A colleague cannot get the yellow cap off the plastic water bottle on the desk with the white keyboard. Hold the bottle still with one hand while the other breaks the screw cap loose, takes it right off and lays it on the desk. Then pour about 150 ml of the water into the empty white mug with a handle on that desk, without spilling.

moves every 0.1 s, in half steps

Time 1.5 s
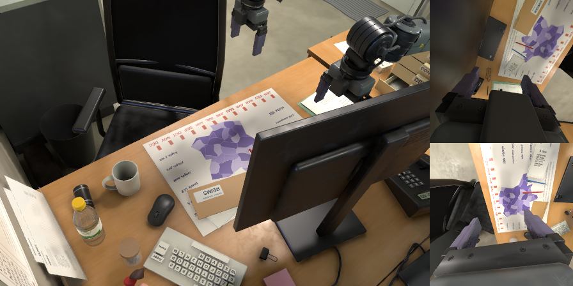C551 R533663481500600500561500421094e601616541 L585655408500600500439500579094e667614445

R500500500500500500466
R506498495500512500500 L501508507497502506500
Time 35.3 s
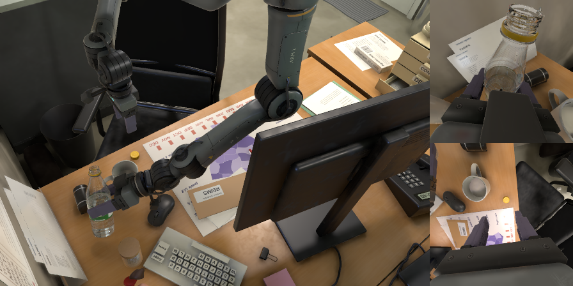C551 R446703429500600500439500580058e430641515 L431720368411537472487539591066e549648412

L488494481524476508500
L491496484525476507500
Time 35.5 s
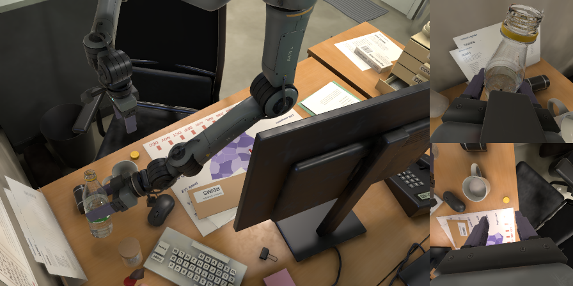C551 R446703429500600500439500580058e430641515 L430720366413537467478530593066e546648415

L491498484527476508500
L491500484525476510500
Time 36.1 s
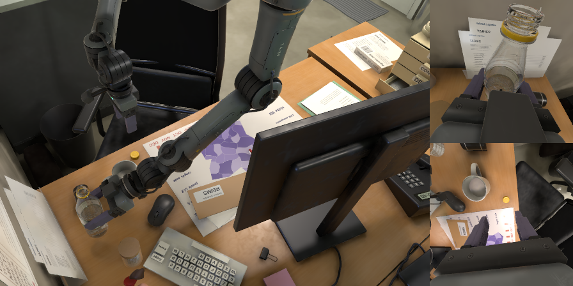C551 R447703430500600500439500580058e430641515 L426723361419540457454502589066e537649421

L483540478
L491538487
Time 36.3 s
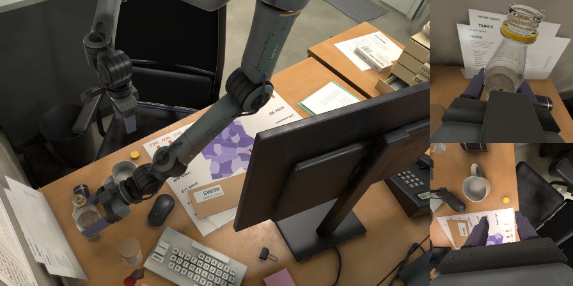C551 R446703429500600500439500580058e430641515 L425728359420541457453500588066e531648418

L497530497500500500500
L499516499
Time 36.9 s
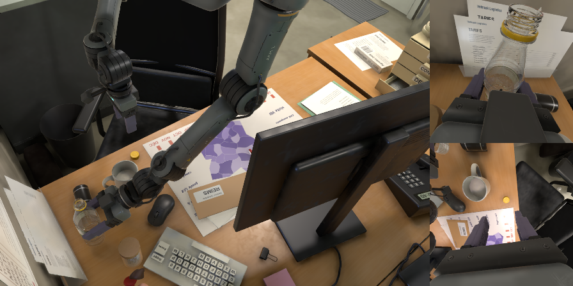C551 R446703429500600500439500580058e430640515 L424731358420541457453500588066e527648415

hold
L500500500500500500528
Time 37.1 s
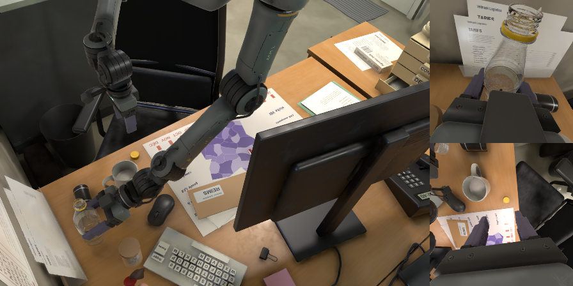C551 R446703429500600500439500580058e430640515 L424731358420541457453500588066e527648415

hold
hold
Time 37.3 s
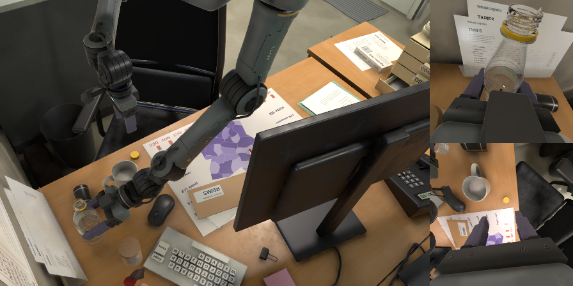C551 R446703429500600500439500580058e430640515 L424731358420541457453500588066e527648415

hold
hold
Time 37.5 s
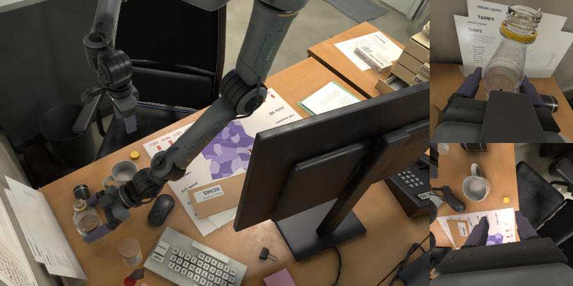C551 R446703429500600500439500580058e430640515 L424731358420541457453500588090e527648415

hold
hold
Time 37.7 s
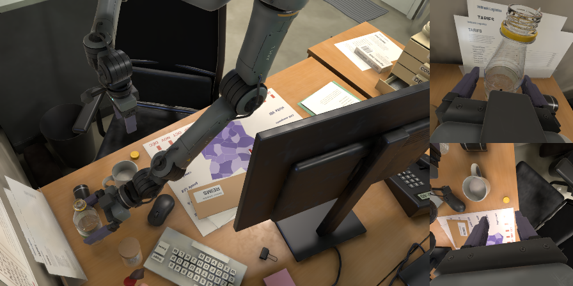C551 R446703429500600500439500580058e430640515 L424731358420541457453500588094e527648415

hold
L506498503
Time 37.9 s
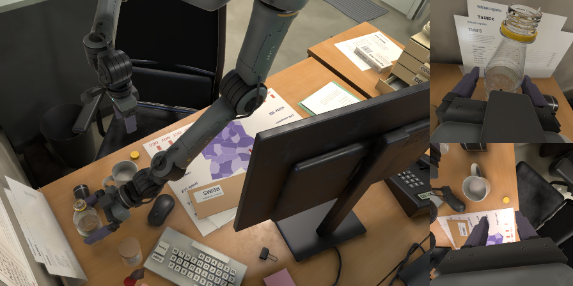C551 R446703429500600500439500580058e430640515 L424731358420541457453500588094e527648415

L517490509
L535480520
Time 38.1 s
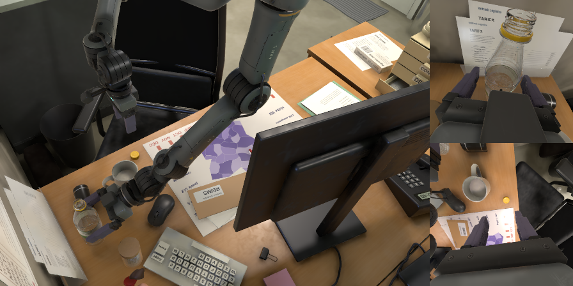C551 R446703429500600500439500580058e430640515 L427729360420541457453500588094e530648416

L554468529
L569460537
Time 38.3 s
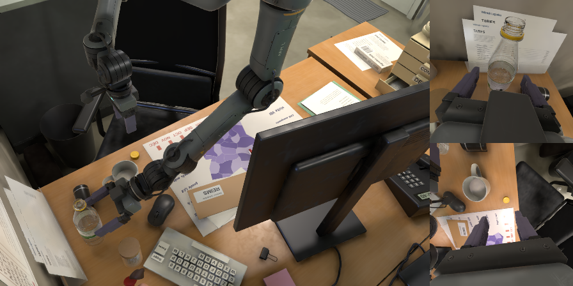C551 R446703429500600500439500580058e430640515 L433725363420541457453500588094e538649422

L575454540
L568458538
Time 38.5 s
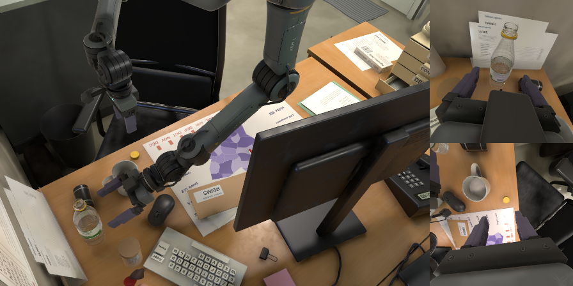C551 R446703429500600500439500580058e430640515 L442720368420541457453500588094e548647428

L553466530
L533478518
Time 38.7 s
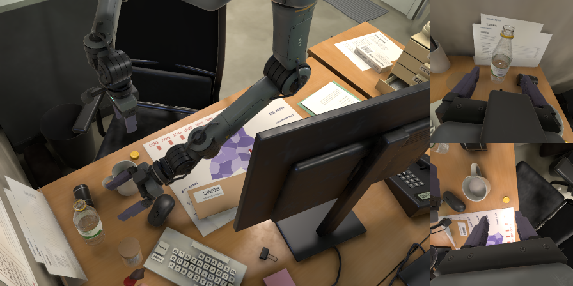C551 R446703430500600500439500580058e430640515 L447717371420541457453500588094e556646432

L513490505
L501498499
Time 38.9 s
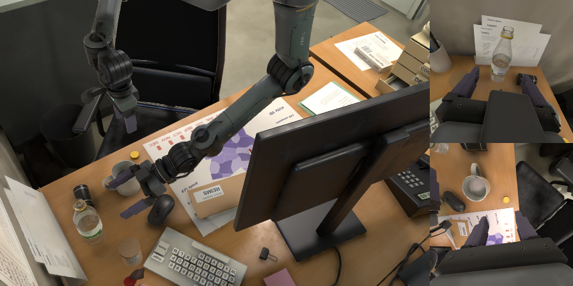C551 R446703429500600500439500580058e430640515 L448716371420541457453500588094e558645433

hold
hold
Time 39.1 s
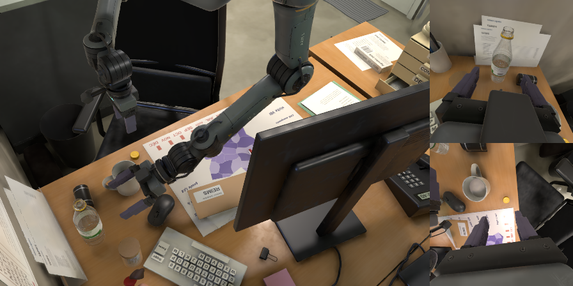C551 R446703429500600500439500580058e430640515 L448716371420541457453500588094e558645433

hold
hold
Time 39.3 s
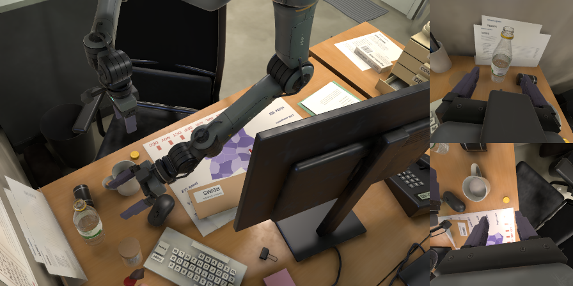C551 R446703429500600500439500580058e430640515 L448716371420541457453500588094e558645433

L501500501
hold
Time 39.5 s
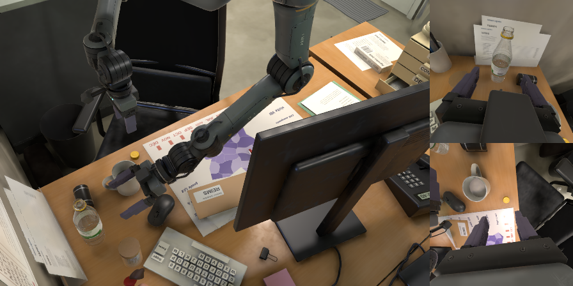C551 R446703429500600500439500580058e430640515 L448716371420541457453500588094e558645433

hold
hold
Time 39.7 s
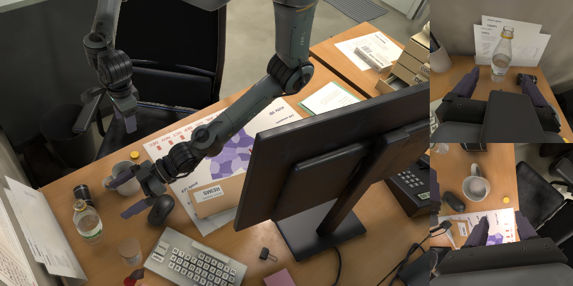C551 R446703429500600500439500580058e430640515 L448716371420541457453500588094e558645433

hold
hold
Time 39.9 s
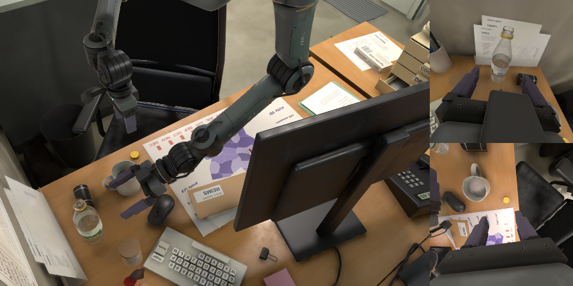C551 R446703429500600500439500580058e430640515 L448716371420541457453500588094e558645433

hold
hold
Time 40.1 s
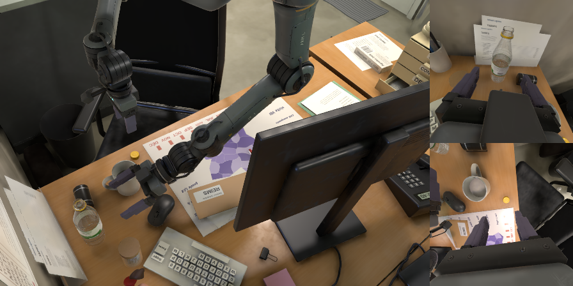C551 R446703429500600500439500580058e430640515 L448716371420541457453500588094e558645433

hold
hold
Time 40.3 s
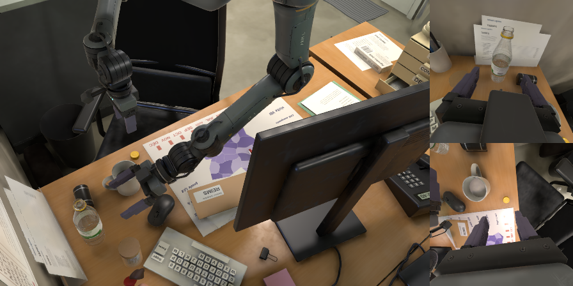C551 R446703429500600500439500580058e430640515 L448716371420541457453500588094e558645433

hold
hold
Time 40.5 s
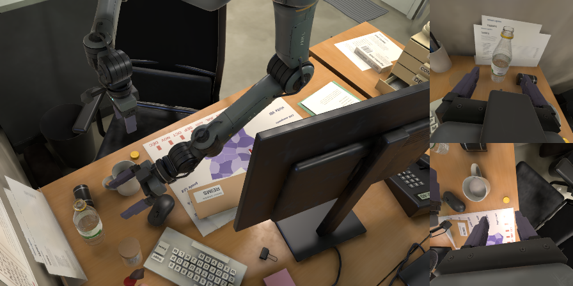C551 R446703429500600500439500580058e430640515 L448716371420541457453500588094e558645433

hold
hold
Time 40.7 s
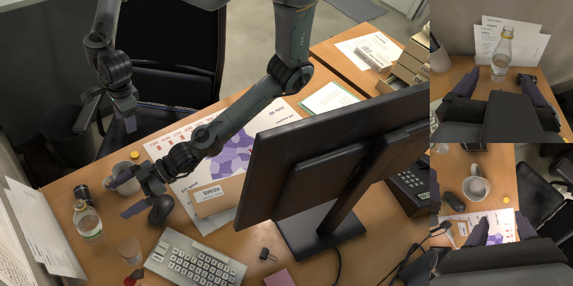C551 R446703429500600500439500580058e430640515 L448716371420541457453500588094e558645433

hold
hold
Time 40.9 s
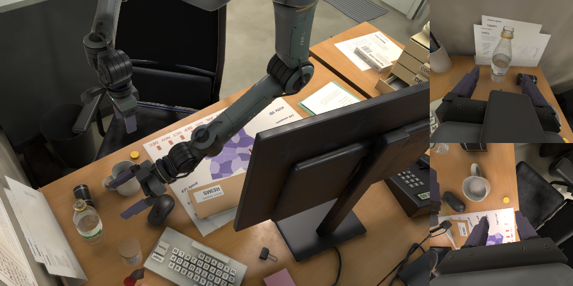C551 R446703429500600500439500580058e430640515 L448716371420541457453500588094e558645433

done
